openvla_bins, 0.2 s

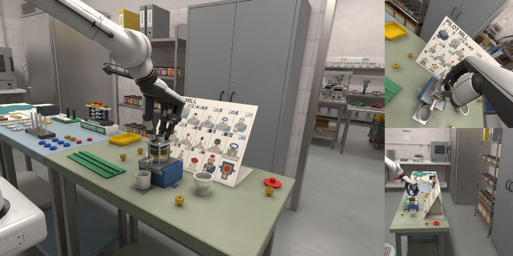R -110 22 731, -5 97 25, 54 -19 82, 25, tips 22 43 176, 34 89 178, 9 90 178, -14 61 79, -31 59 72. Base. Camera 371, 5 -97 -25

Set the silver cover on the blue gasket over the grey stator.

128 132 129 128 128 128 20 128 128 128 128 128 128 128 128 128 128 128 128 128 128 128 128 128 128
